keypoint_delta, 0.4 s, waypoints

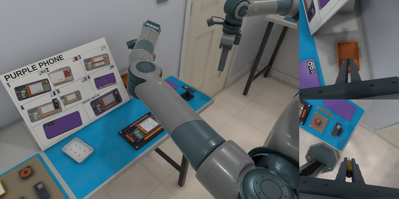R 321 546 848, 0 100 0, 41 0 91, 14. L -73 643 947, -31 93 18, -61 -34 72, 8. Base. Camera 1545, 0 66 75, 100 0 0

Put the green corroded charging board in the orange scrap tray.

R500500501506499512495499487 L489500506504502495499499501 B500500500
